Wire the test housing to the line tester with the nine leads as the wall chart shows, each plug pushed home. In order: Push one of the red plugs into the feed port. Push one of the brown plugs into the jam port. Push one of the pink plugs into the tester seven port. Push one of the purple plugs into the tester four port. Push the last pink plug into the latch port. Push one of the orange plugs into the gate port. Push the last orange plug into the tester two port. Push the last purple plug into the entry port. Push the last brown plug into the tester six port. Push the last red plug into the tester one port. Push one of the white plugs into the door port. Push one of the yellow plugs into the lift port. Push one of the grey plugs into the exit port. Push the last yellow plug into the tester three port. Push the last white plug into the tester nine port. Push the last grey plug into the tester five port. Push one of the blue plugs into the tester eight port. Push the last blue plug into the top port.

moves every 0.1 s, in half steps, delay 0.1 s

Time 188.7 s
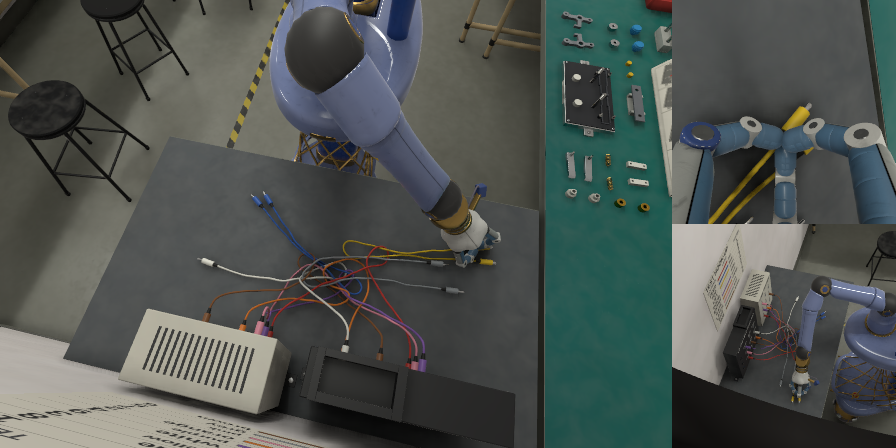C566 R582699324553584494537471412001t500491633i506503631m492506633e498586346

R500490500503500500500
hold
R500500500
hold
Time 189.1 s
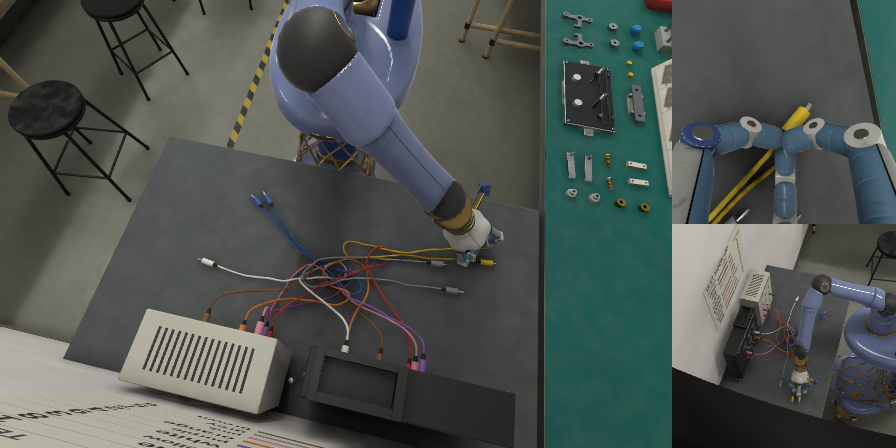C566 R582697324553585497537474411001t500491633i506503631m492506633e496586346

R500492500t500507496i494497496m508494493
R500474500t500510493i490494492m512491489
R494456499500502500500m513491489
R486440498500508500500t500510493i490494492
R476432495501516502500
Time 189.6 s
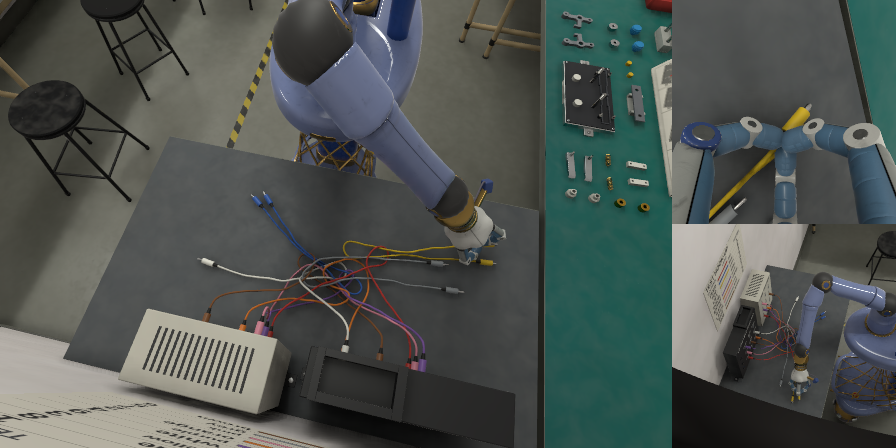C566 R582692324553585496536473411001t500491633i505503631m492506633e495582348

R465428493501522502500t500511492i489493491m514490488
R459434488501530502500t500513491i487492489m516489486
R457450479502538506500t500514489i485492487m518488483
R459466471503542510500t500515489i485491486m518488482
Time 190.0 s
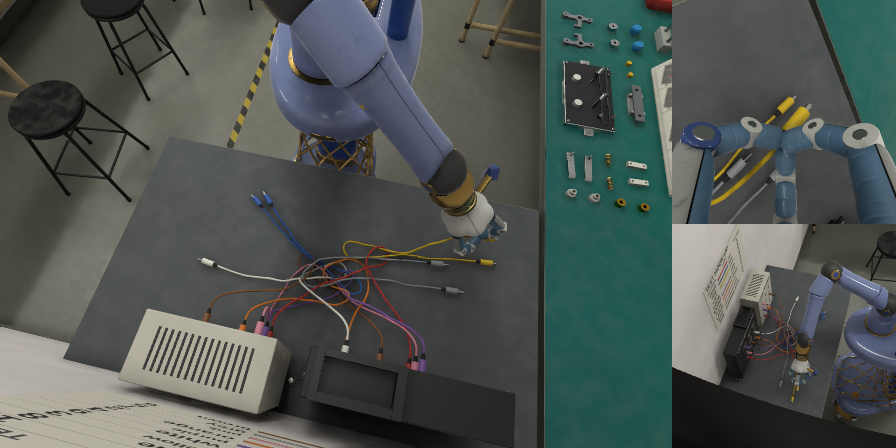C566 R575677322551585488521474406000t500491633i505503631m492506633e491567357

R461476464499546513500m519487482
R462482461498550514500
R462484461497552517500
R462486458496552518500
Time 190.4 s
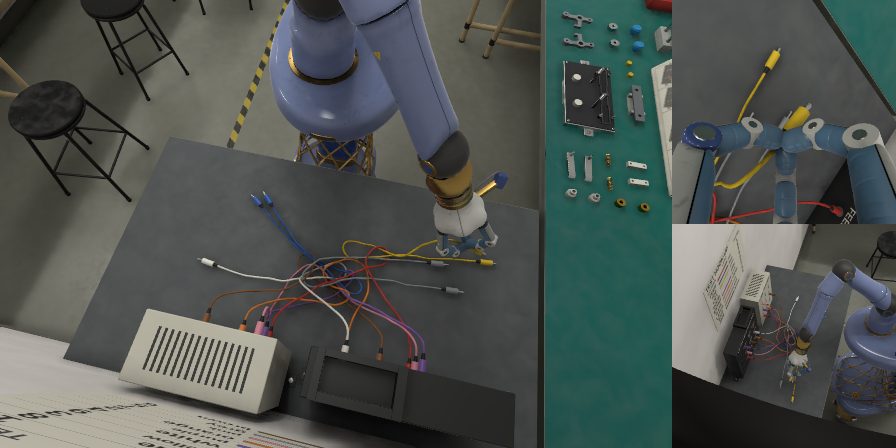C566 R565671314537589473490475404000t500491633i505503631m493506634e502555369

R463488455494554519500
R463488455491554519500
R463486455490552520500e598510543
R461486454488552521500e594522533
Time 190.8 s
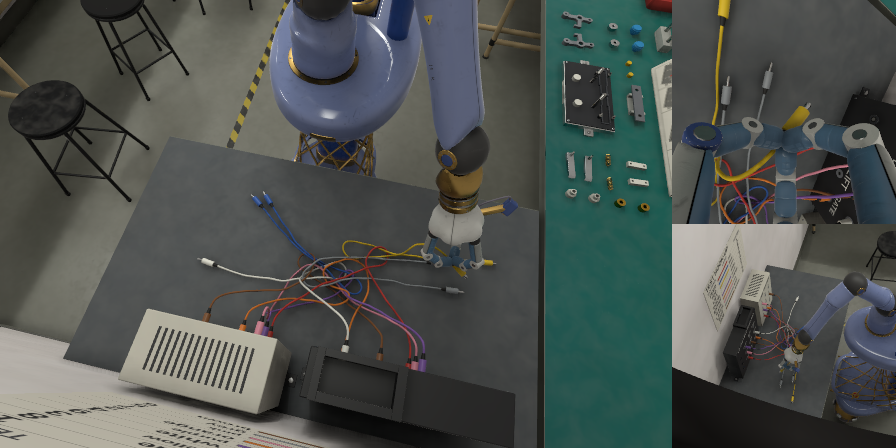C566 R556669305514591460458469415000t500492633i505503631m493506634e522552379

R463488453487552522500e593534529
R464490454482552523500e590546521
R464490454482550523500e584554513
R463490453482548523500e577562503
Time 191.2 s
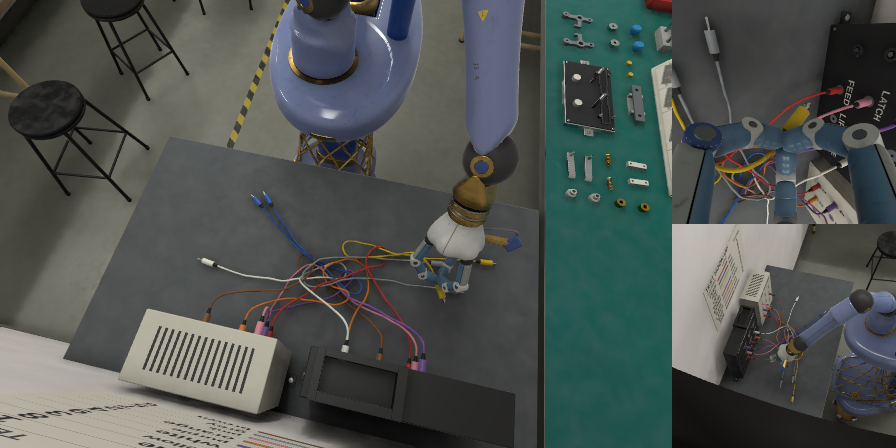C566 R547666295484587452434455440000t500492633i505503631m493506634e539558384

R464496454482546523500e570572494
R465506459481540521500e557574486
R467518462483532517500
R467534465488524514500
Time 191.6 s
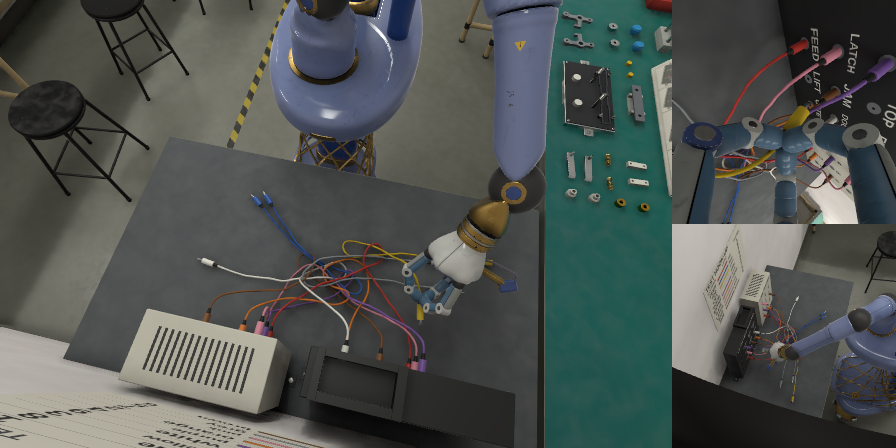C566 R539664286456576453427439470000t500492633i505503631m493506634e552572382

R468550469491514509500t500514489i485491487m517488483
R469560471494508505500i485491486m518488482
R471566474t500515488i484491485m519487481
R471568477
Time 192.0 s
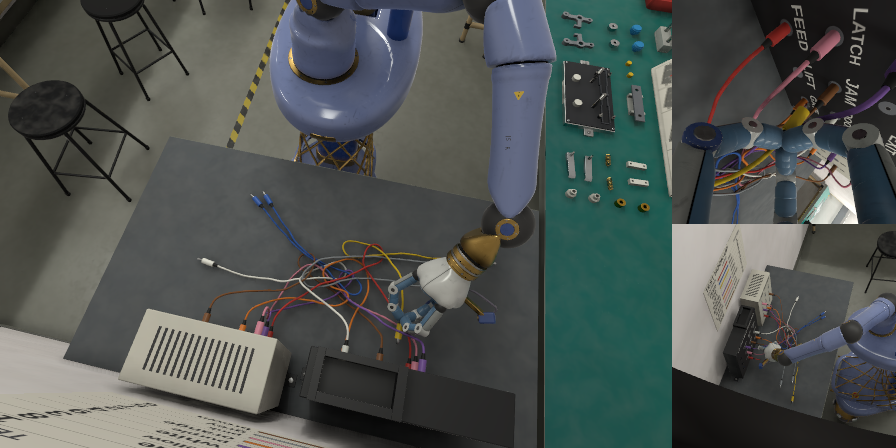C566 R532673279445570454428433484000t500491633i505503631m493506634e557586375

R472562478
R474550482t500514489i485491487m517488483
R478536484t500511492i488493491m514490488
R483522487
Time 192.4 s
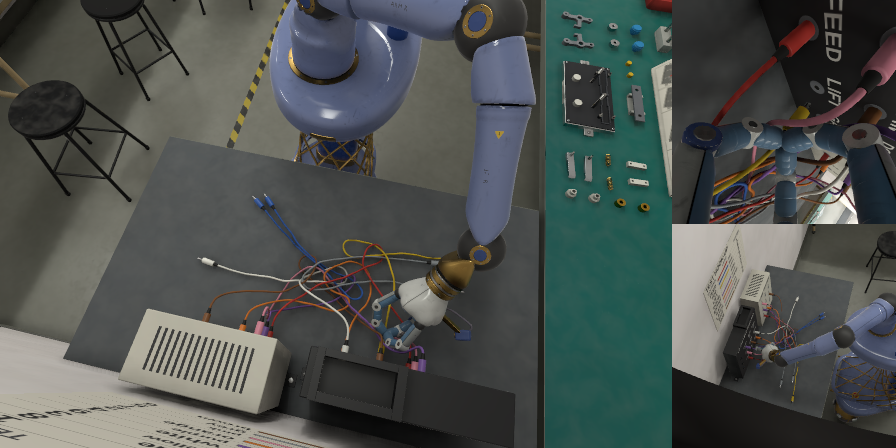C566 R525687274445569454428432484000t500491633i505503631m493506634e556597368

Rm514490487
Rt500512491i487493489m515489486
hold
Rt500514489i486492487m517488484
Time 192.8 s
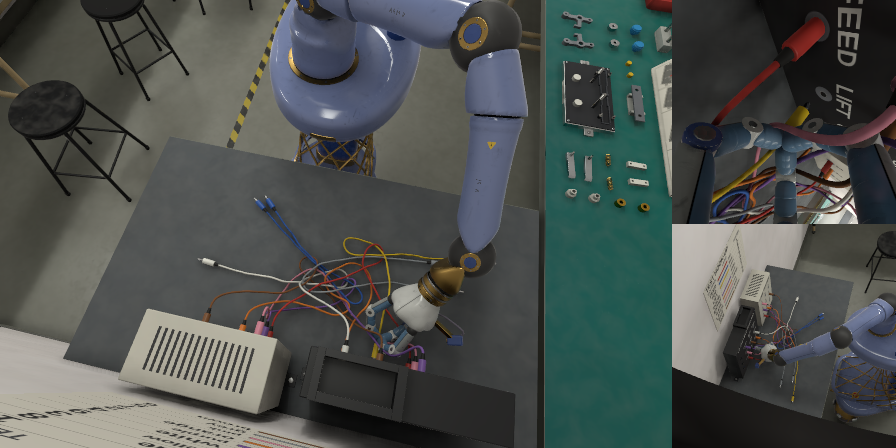C566 R524689273445569454428432484000t500491634i505503631m493506634e555598367

R498500497498500501500t500515488i484490485m519487481
R499500491491500504500
R500498490486500505500t500514489i485491487m518488483
R500498490t500512491i487493489m515489486
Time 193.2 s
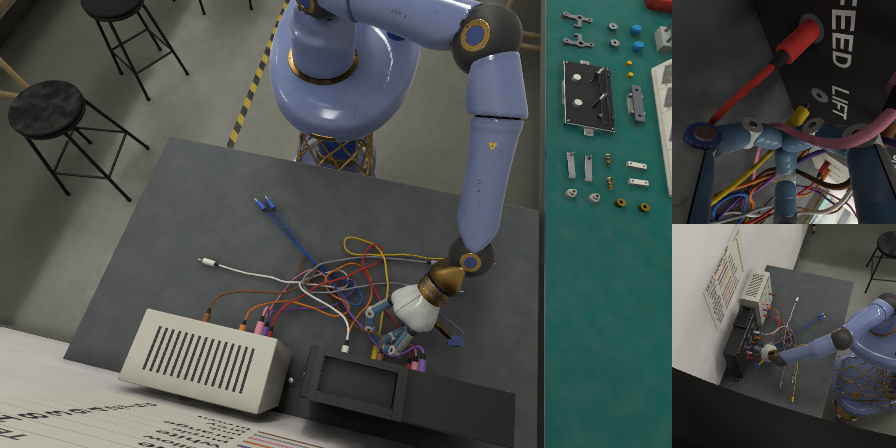C566 R524689271444566451430430487000t500491634i505503631m493506634e557600368

R500500493i488493490m514490487
R497500492
R497500492
R499498491
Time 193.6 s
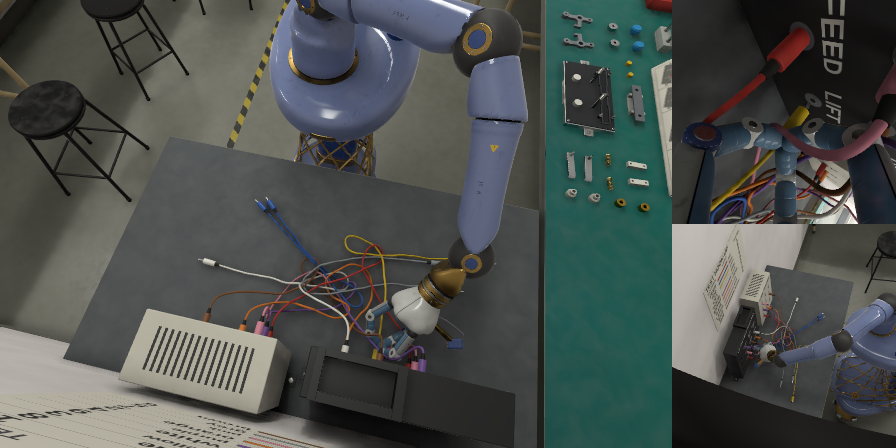C566 R524689270443565449430429489000t500491634i505503632m493506634e558602368

R499500491
R499500491t500513490i487492488m516489485
R497500492t500514489i485491487m518488483
Rt500516488i484491485m519487481
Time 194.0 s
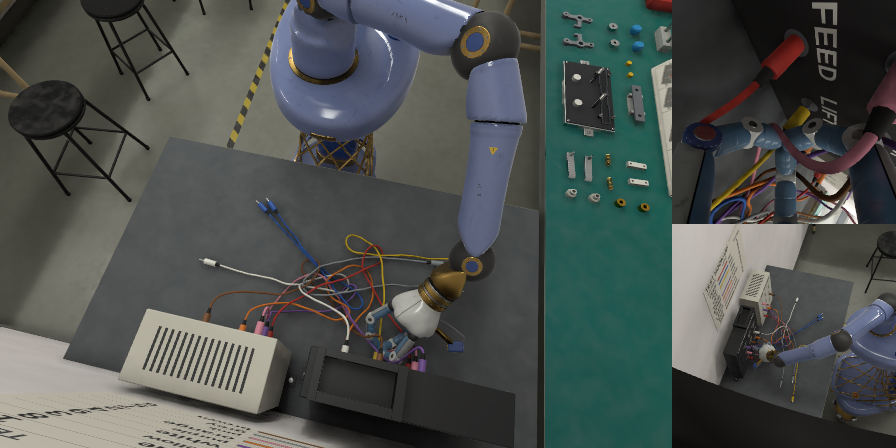C566 R524688269443564449430429488000t500491634i505503631m493506634e557602368

hold
hold
R496500495494492502500
R495500494488486504500
R495502494486482505500
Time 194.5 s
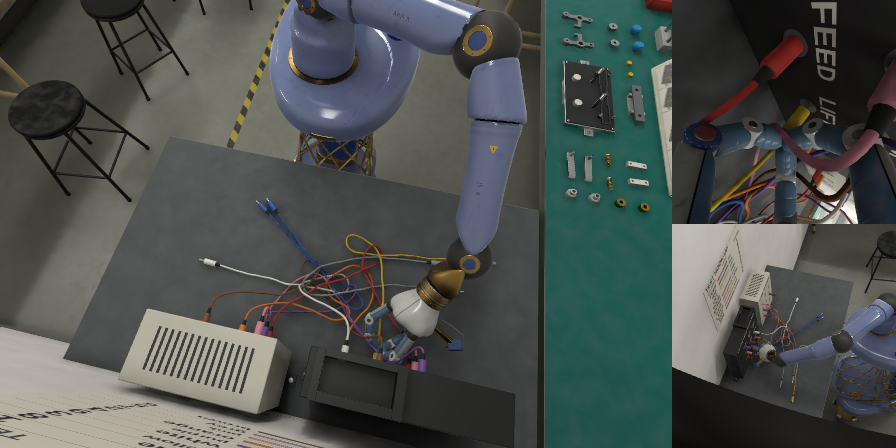C566 R524688268445562445431428488000t500492634i505503631m493506634e558603369

R497502492489482505500
R497500490492488503500
R497498485
R494498482
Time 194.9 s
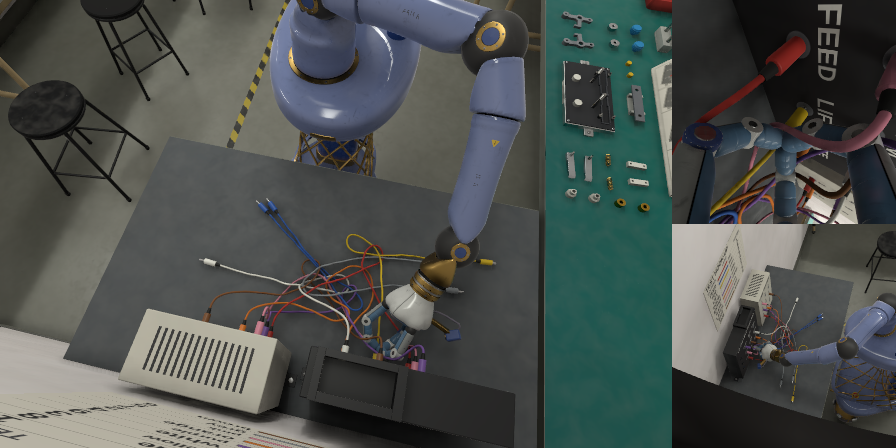C566 R524688268449557436435426486000t500492634i505503631m492506634e563607374

R494500482500500500500
hold
hold
R496500491t500515488
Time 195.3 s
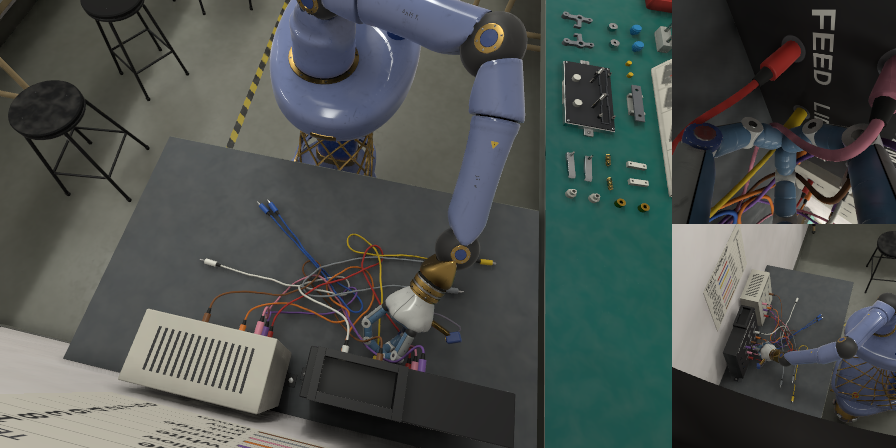C566 R523688267449557436435426486000t500491633i505503631m492506634e563607373

R498500494t500509491i491494490m513491487
R496502495t500496498i504502498m499499495
R498500497t500488499i513507501m490505498
R500498500t500486501i515509503m488506500
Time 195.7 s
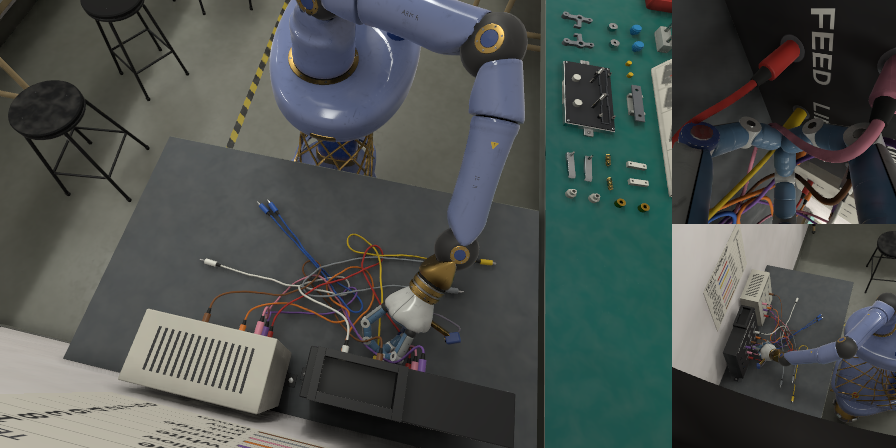C566 R523688266449557436434426487002t500490631i506503629m492506631e563607373

R504496505t500487501i515509503m487507502
R506492508t500491501i508505502m490505502
R508488511i503502500
R514482519i499500500
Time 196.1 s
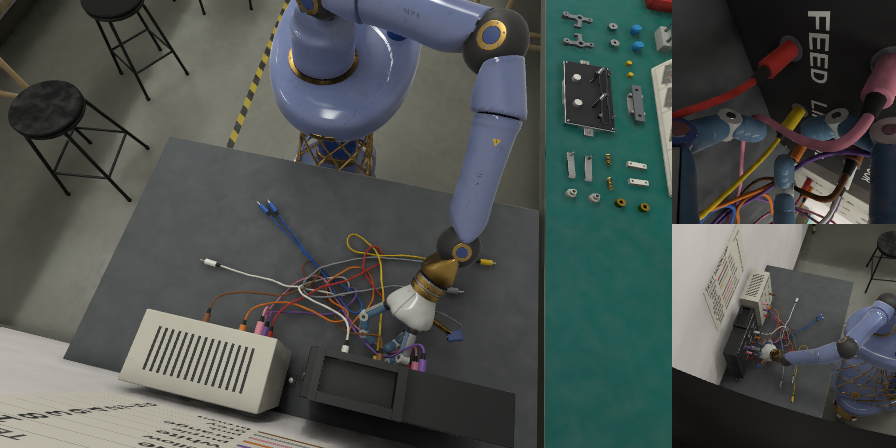C566 R524687268449557436435426486034t500475632i521512633m479512633e564606374

R519476526t500505500i497499500m501500500
R524464530t500507500i496498500m508496500
R527454530i496497500m510495500
R528444532t500504500i496497500m505497500
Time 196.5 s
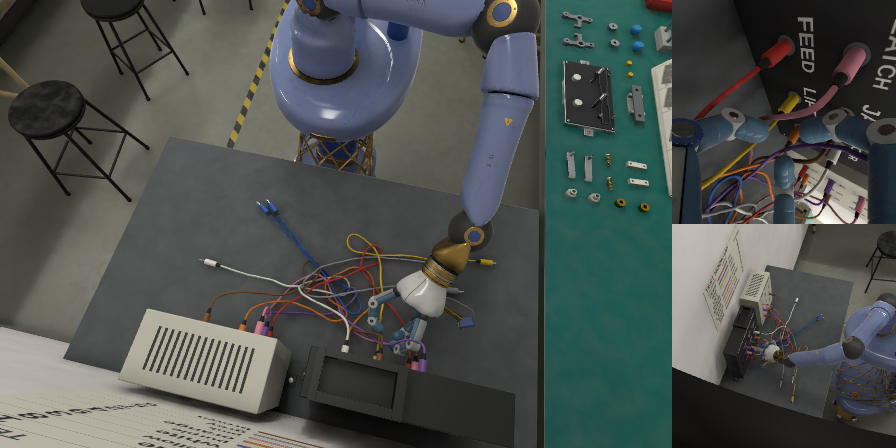C566 R529681273449557435434426486027t500479633i518511633m481511633e566601380

R530436530t500503500i496498500m504497500
R530436528506498498500t500503500i497499500
R528444524512496496500t500501500i499500500m501500500
R524454522520492490500t500503498i495497497m505497497
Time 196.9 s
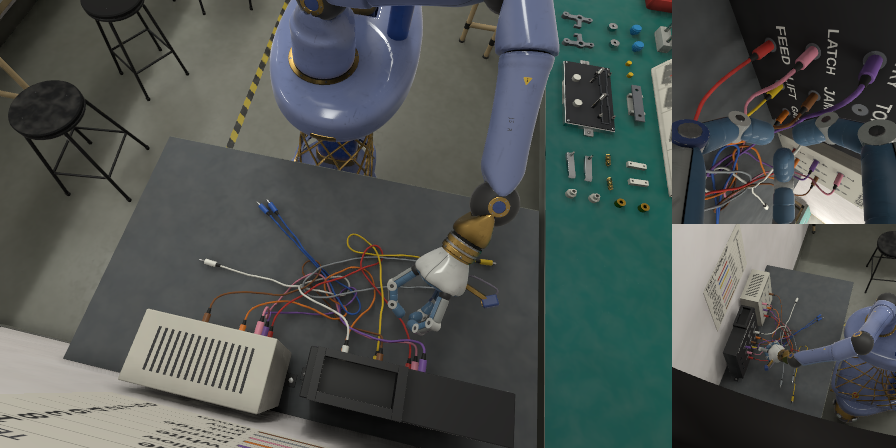C566 R535668280451559436434427483017t500483633i514508633m486508633e566589387

R523468521528486487500t500502500i499500500m501500500
R523482518537480486500t500503499i496498498m504498498
R522492516543476484500t500500501i501501501m499501501
R522500513546470481500
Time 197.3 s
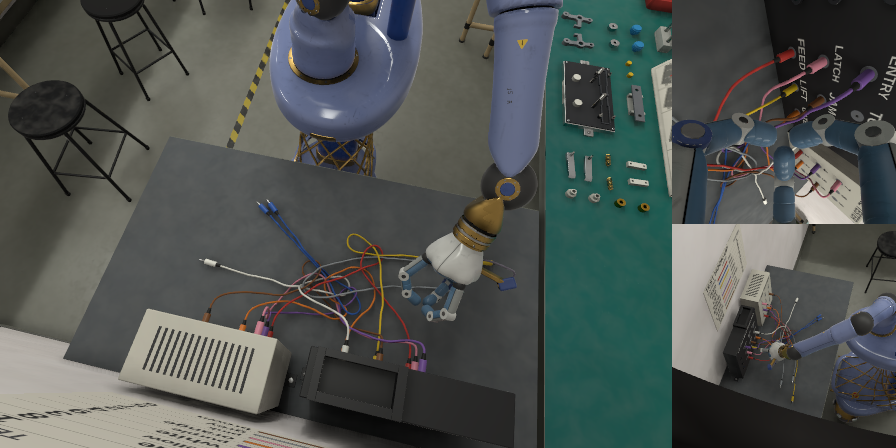C566 R540663284463576446431439461012t500485632i511507631m489507632e554571385

R521506515545466484500i502501501m498501501
R522510513542460487500
R523514515537456486500
R522518516531452485500
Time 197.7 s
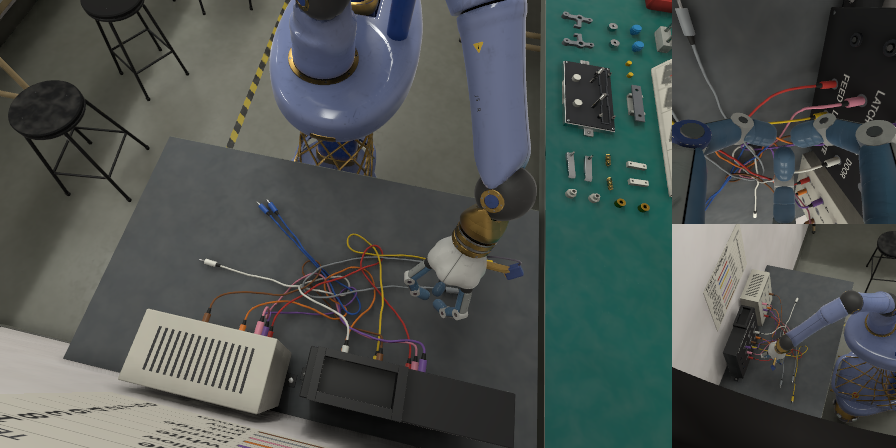C566 R546665288483592466442463428014t500484633i513508632m487508633e535563374

R523520518525448484500
R524522520517444483500
R523524521510442480500
R521524519504442475500
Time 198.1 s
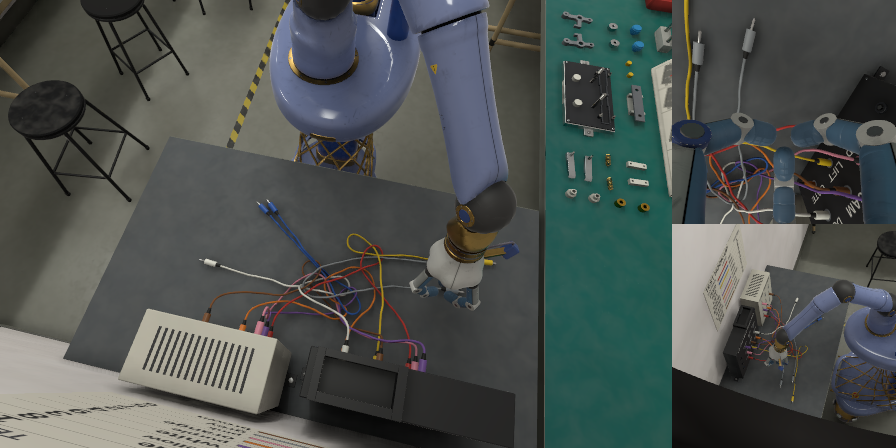C566 R551670293504598479472480406015t500484633i513508632m487508633e522562367

R521526519499442468500
R520526520497444465500
R519526519493446463500
R518530514493452463500
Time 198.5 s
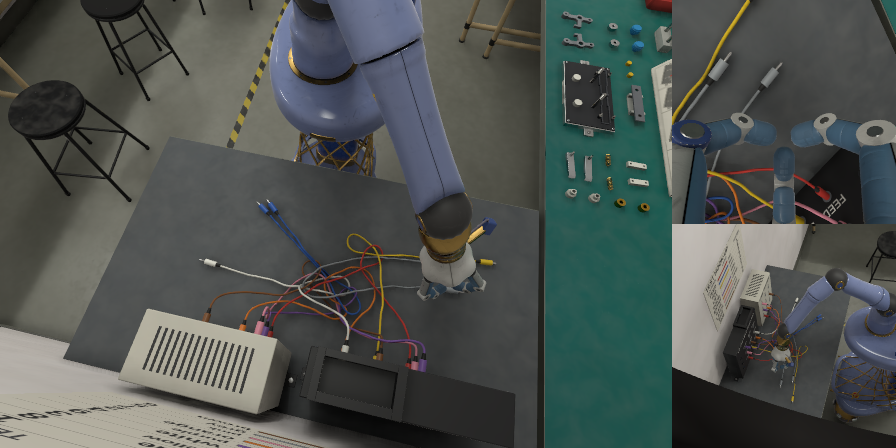C566 R557676298532594485510482402015t500484633i513508632m487508633e505565360

R514536509494462468500
R509550506496476478500
R504562502499488488500
R501562502
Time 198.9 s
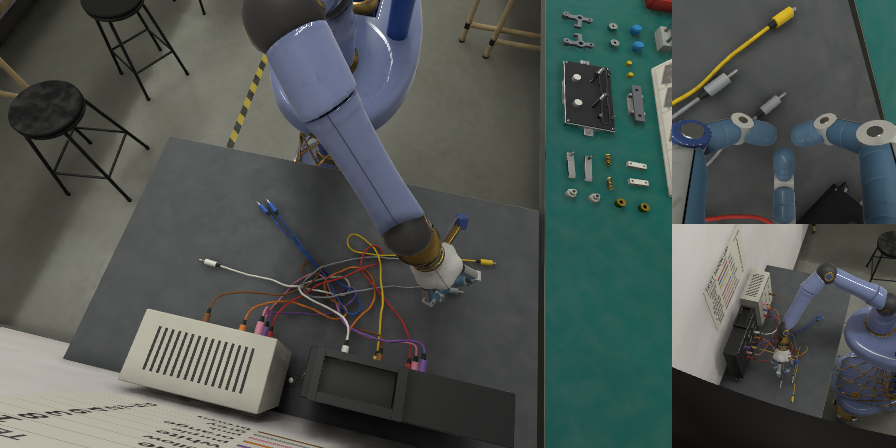C566 R560685300551586492529474408015t500484633i513508632m487508633e487577351

R498550501
R500528500499500498500
hold
hold
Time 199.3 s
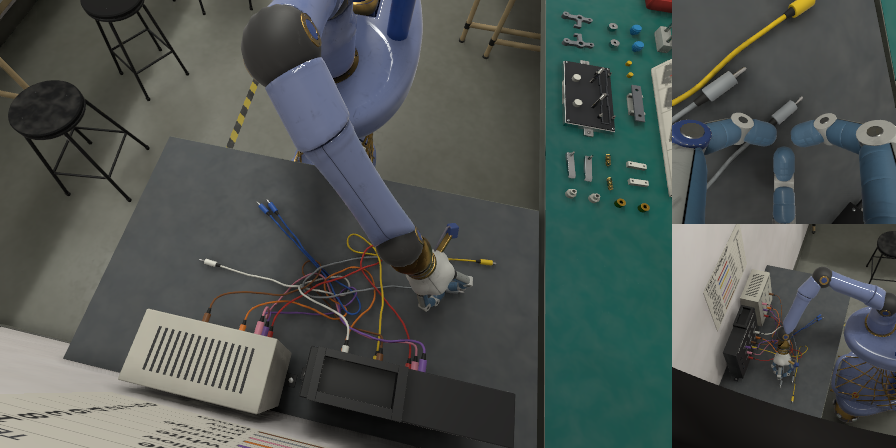C566 R560694300552585493530474408015t500484633i513508632m487508633e485586347

hold
R501502502
R502506503
R505508504500500497500
R505508504500498497500
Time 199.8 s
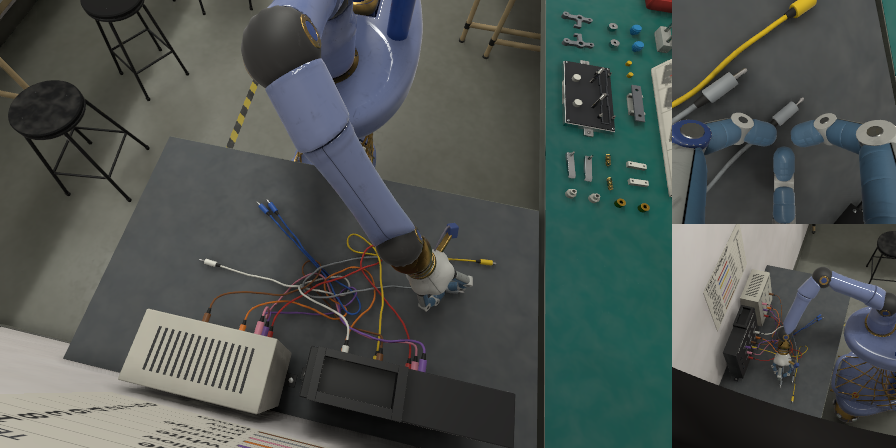C566 R561695300552585493530474408015t500484633i513508632m487508633e485586347

R504508502
R504510502
R504510502
R502510503499500498500
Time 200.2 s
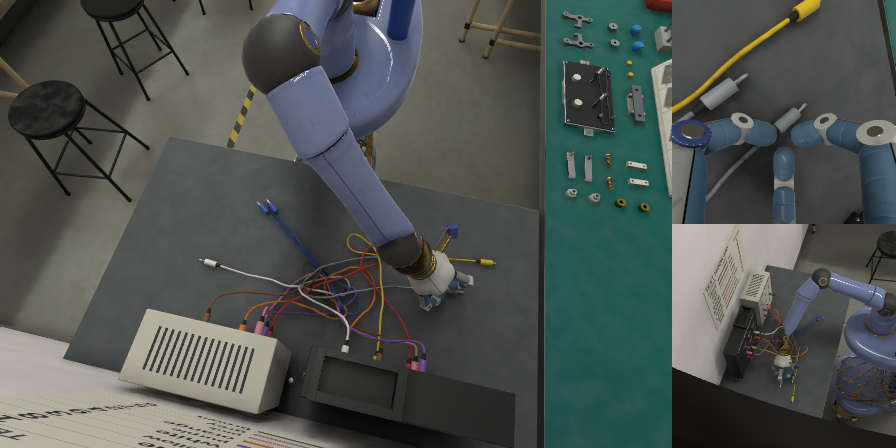C566 R562697301553584493530474408015t500484633i513508632m487508633e485588346

R501510502
R500510500
R500510500
R500510500
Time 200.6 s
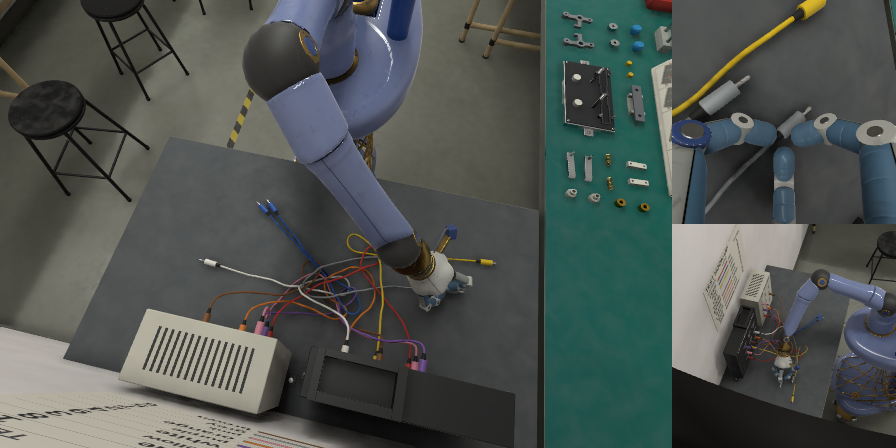C566 R562699301554584493530473409015t500484633i513508632m487508633e485590345

R500510500
R500510500
R498508501t500506500i496498500m504497500
R500500500t500505500m504497500
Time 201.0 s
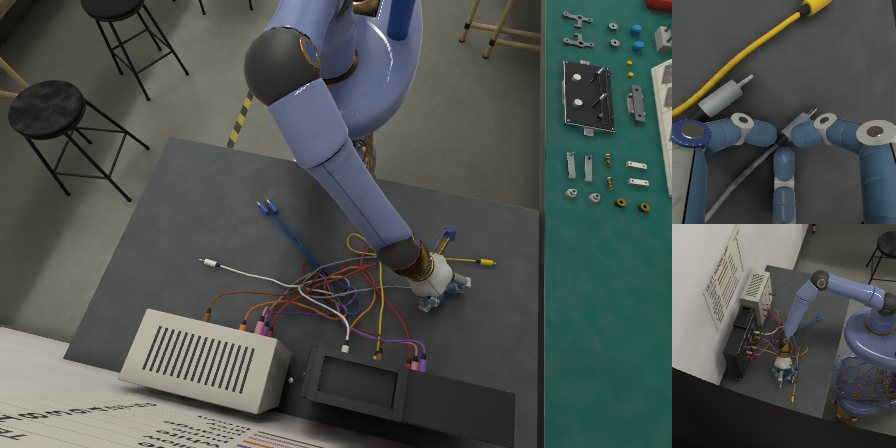C566 R562701301554584493530473409015t500485633i513508632m487508633e485592345

Rt500505500i496497500
Rt500505500i501500500m504497500
Rt500505500m500500499
Rt500501499i498499499m502499498
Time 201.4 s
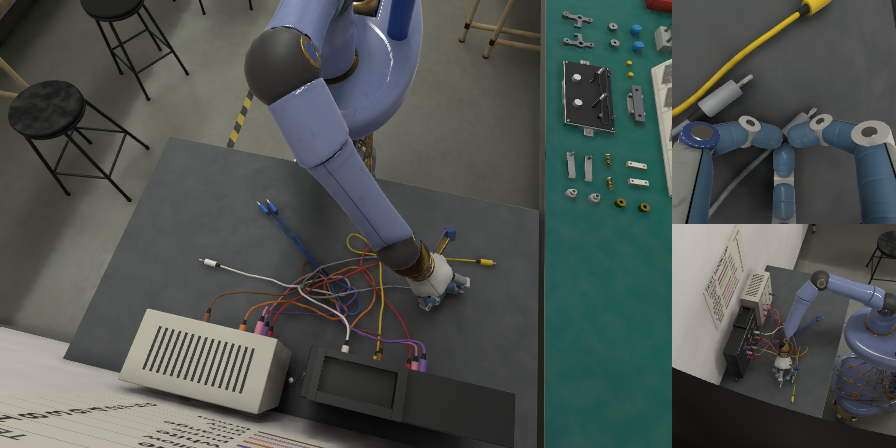C566 R562701301554584493530473409006t500491633i511506633m491506634e485592345

Rt500502497i495497498m504497497
Rt500503496i492496496m507495495
Rt500505496i491495495m509495494
Rt500506496m509495494
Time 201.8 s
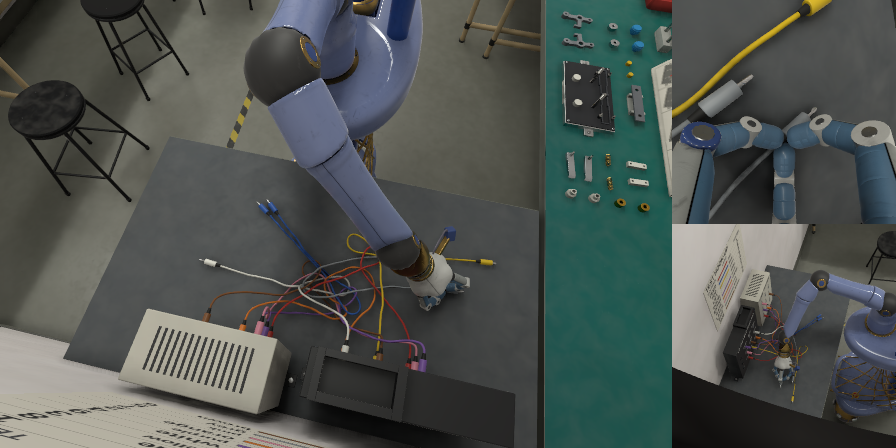C566 R562701301554584493530473409005t500491633i510505631m491506633e485592345

Rt500505497i497498499m507495496
R500496500t500504498i498499500m505496497
R500490500m505495496
R500484500501498502500
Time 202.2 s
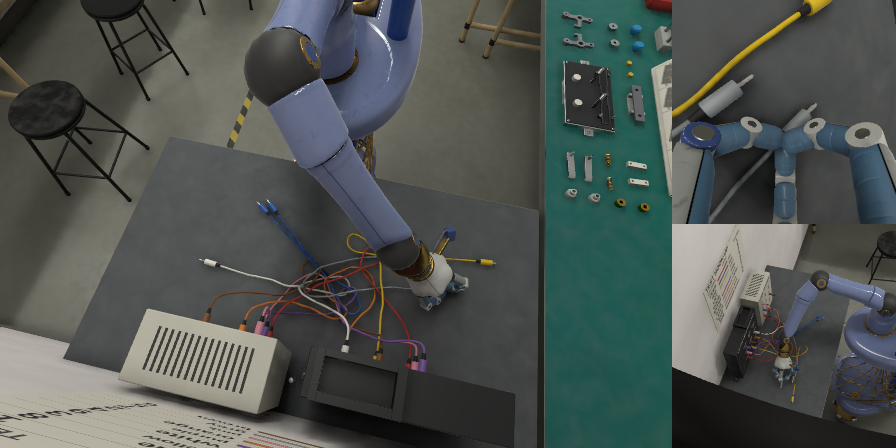C566 R562701301554584493530473409001t500491633i506503630m492506633e485592345

R500482500501498504500t500505497m506495496
R501484502
hold
hold
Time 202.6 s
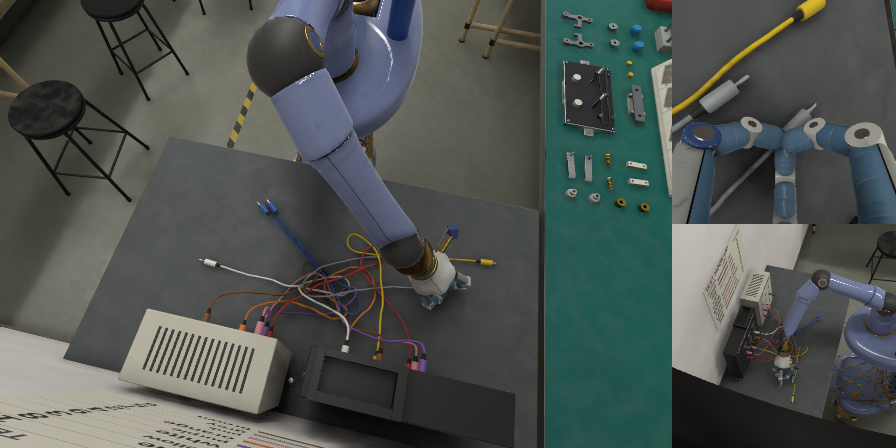C566 R562697301552585493531474409001t500491633i506503631m492506633e487588346

hold
R500482500t500506496i496498497m507494494
R500462500t500509493i492495494m511492490
R499446498t500511492i490494492m514491488
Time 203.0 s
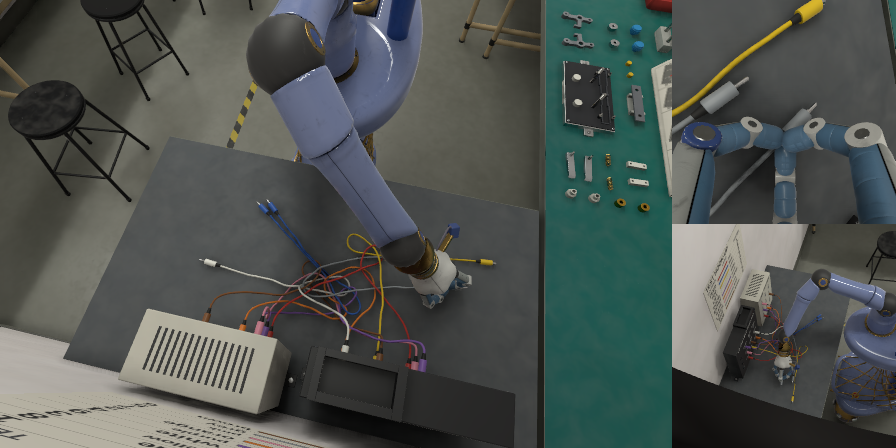C566 R562696301552585494531474409001t500491633i506503631m492506634e487587347

R497440500500502500500i490494492
R489440498500510500500
R479446495502520499500m514490488
R469454491502532499500
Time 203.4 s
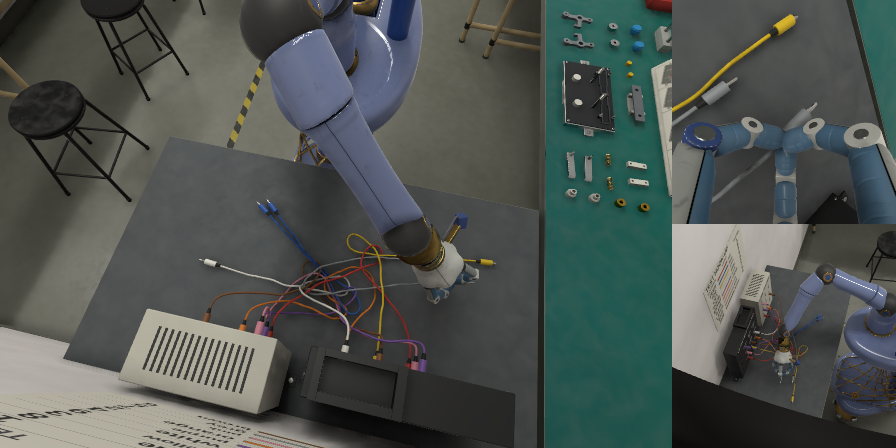C566 R561684301552585491528473408000t500491633i505503630m492506634e486578351

R457462489499542498500
R451468487499550498500t500512491i489494491m515490486
R448472486500554500500t500513490i487493490m516489485
R448476486500554500500t500514489i486492488m518488483
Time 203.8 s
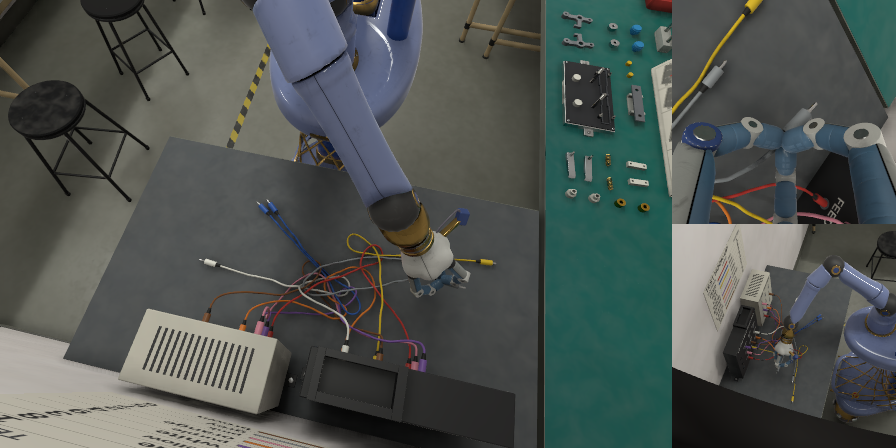C566 R553675298548584476499473404000t500491633i506503630m493506634e485567359

R448476486499554498500t500515488i485491487m519487482
R446476487500556500500
R448476486500556500500
R449476485498554501500
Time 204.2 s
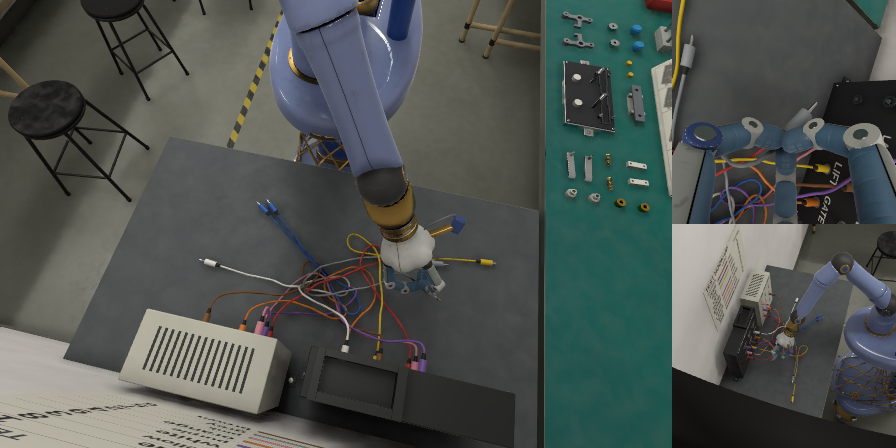C566 R541670295536584458460473412000t500492633i505503631m493506634e490557367

R447476484498554501500
R448476486500556503500
R449476485500556503500m519487481
R450474482497556502500
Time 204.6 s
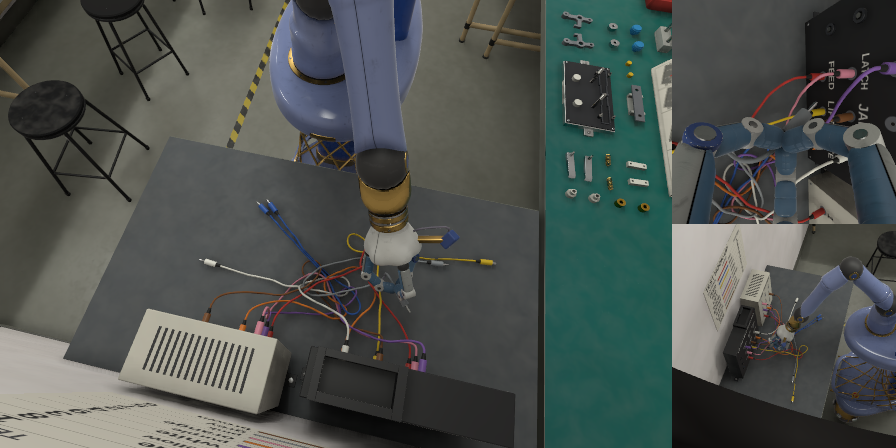C566 R529664291517583447428473435000t500492633i505503631m493506634e504550375

R447474482497556502500
R450474479498552504500
R455478476498548504500
R464490464498536504500
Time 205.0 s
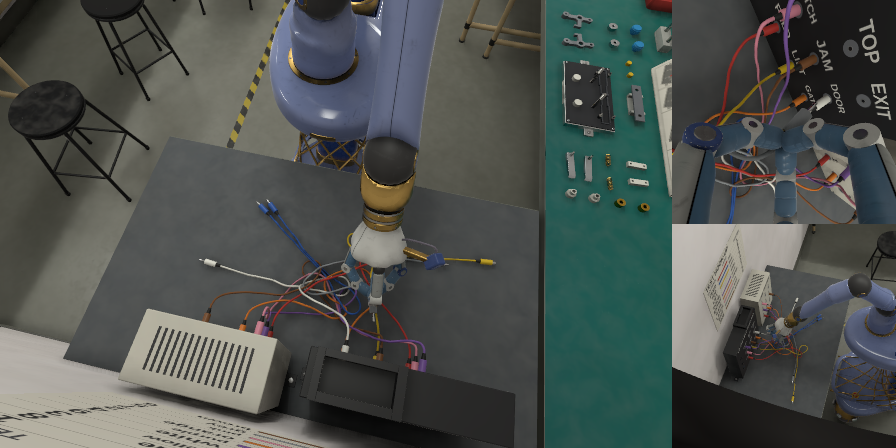C566 R517659288495583444409473469000t500492633i505503631m493506634e525552382

R473504456500522503500
R480512455500510503500
R486514463
R493508480
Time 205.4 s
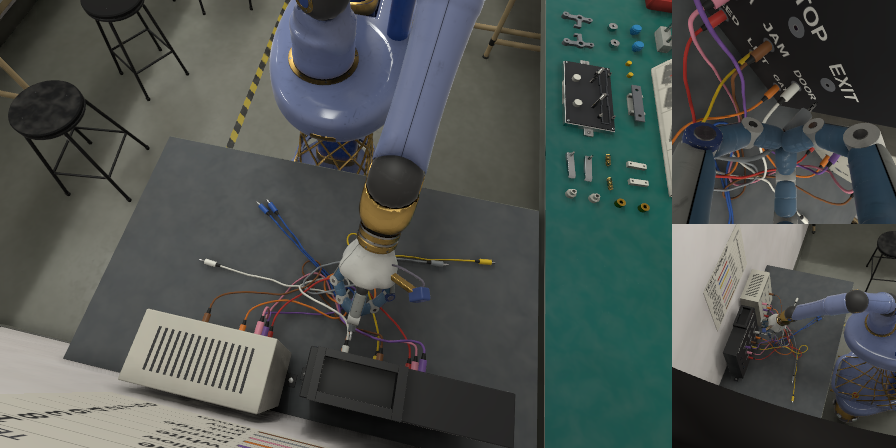C566 R511659279483582446405472487000t500492633i505503631m493506634e536560378

Rt500512491i489493491m515489486
Ri489494492m514490487
R500500500
hold
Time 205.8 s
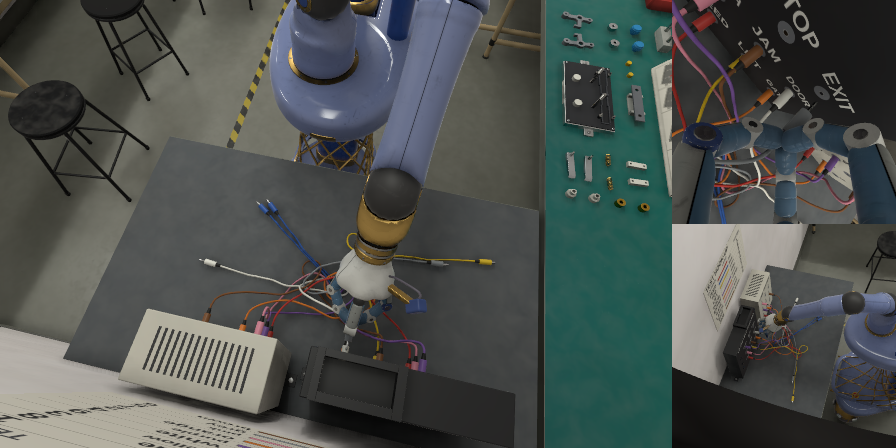C566 R510660277483582446405471487000t500492633i505503631m493506634e536562376

R500502493500502500500
R499504488500506500500
R498504487
R497500490
